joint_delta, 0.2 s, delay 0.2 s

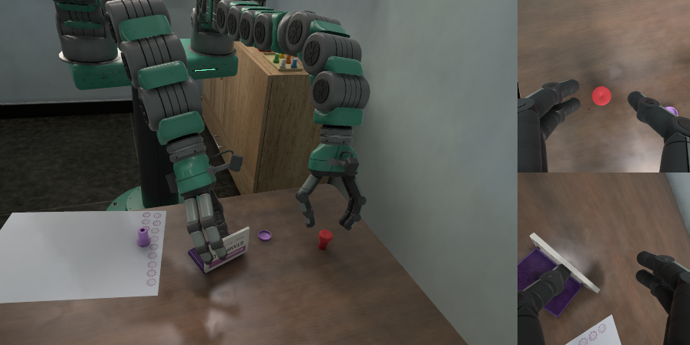R joints 20 21 -16 13 27 8 25, 939 -179 87, 63 10 -77, 68 -55 49, 74, tips 0 -46 146, 12 44 147, -12 45 147. L joints -17 30 6 -3 9 26 70, 960 45 73, 40 -18 -90, -41 -91 0, 54, tips 0 36 145, 12 -35 146, -12 -35 147. Camera 1297 -373 519, -67 48 -57, 51 85 12

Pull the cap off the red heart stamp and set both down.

R465530532466370518577501t500500500i500501500m500500500 L498499501502500498499501t500500500i500500500m500500500
